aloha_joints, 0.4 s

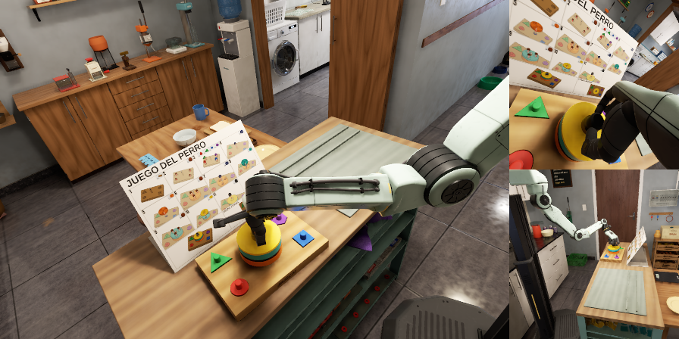R joints -33 34 69 -38 -99 82, 666 240 1012, 1 0 -100, 57 -82 0, 18, tips 23 30 129, 23 81 130, 8 54 76, -13 52 68. Torso joints 809. Base. Camera 388 665 1590, 42 -69 -59, -89 -43 -13
[-0.584, 0.585, 1.201, -0.655, -1.726, 1.429, 0.16, 0.023, 0.030, 0.129, 0.023, 0.081, 0.130, 0.008, 0.054, 0.076, -0.013, 0.052, 0.068, 0.809, 0.000, 0.000, 0.000]

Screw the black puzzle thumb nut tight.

[-0.514, 0.416, 1.488, -0.477, -1.461, 0.805, 0.20, 0.022, 0.027, 0.129, 0.022, 0.084, 0.130, 0.008, 0.053, 0.077, -0.013, 0.051, 0.068, 0.809, 0.000, 0.000, 0.000]
